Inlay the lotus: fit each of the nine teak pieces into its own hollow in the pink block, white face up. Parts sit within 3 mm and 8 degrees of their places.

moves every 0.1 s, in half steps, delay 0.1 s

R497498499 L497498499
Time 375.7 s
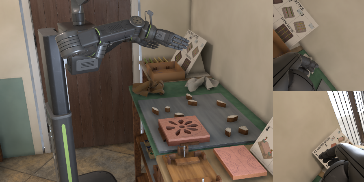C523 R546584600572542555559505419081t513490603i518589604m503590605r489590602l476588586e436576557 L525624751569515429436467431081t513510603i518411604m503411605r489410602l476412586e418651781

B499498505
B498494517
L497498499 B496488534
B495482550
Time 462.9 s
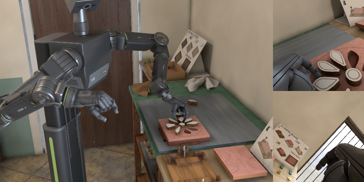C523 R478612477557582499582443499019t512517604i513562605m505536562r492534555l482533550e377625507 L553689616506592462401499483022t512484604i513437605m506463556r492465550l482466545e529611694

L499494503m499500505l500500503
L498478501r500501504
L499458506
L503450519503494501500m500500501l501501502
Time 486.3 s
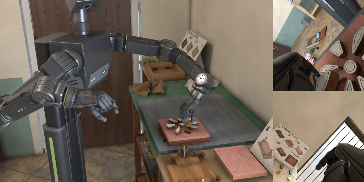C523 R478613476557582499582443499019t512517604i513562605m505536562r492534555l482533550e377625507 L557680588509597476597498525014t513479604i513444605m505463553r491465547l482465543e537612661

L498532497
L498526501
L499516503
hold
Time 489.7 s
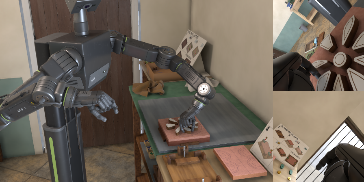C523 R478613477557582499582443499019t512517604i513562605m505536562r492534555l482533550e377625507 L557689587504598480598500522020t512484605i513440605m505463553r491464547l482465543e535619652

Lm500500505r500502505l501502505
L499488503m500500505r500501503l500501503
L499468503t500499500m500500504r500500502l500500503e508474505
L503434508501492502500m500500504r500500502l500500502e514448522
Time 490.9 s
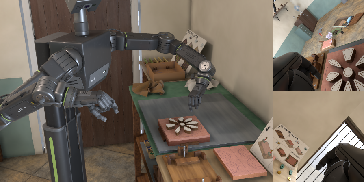C523 R478612477558582500582442499019t512517604i513562605m505536562r492534555l482533550e377625507 L567668603500599488559510580021t512483605i513438605m505463562r491466555l482467550e537606676

L542450573493414522500e466472594
L527462549493440514500
L516478528
hold
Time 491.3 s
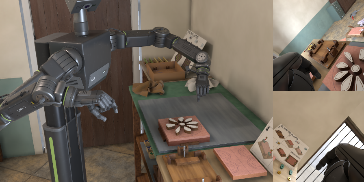C523 R478612477558582499582442499019t512517604i513562605m505536562r492534555l482533550e377625507 L574661614496599484516517597021t512483605i513438605m505463562r491466555l482467550e532602692

L502496506
hold
hold
hold
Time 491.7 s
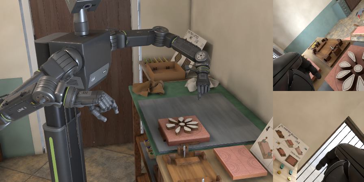C523 R478612477557582499582443499019t512517604i513562605m505536562r492534555l482533550e377625507 L574660615495598483512518598021t512483605i513438605m505463562r491466555l482467550e531601694

hold
hold
hold
hold
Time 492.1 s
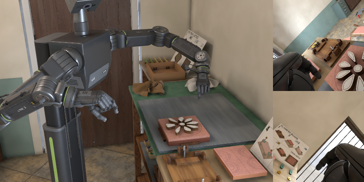C523 R478612477557582499582443499019t512517604i513562605m505536562r492534555l482533550e377625507 L574660615495598483513518598021t512483605i513438605m505463562r491466555l482467550e531601694

hold
hold
hold
hold
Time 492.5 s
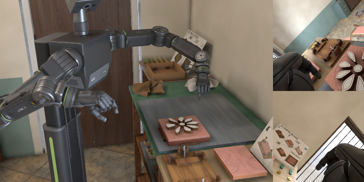C523 R478612477557582499582443499019t512517604i513562605m505536562r492534555l482533550e377625507 L574660615495598483513518598021t512483605i513438605m505463562r491466555l482467550e531601694

done
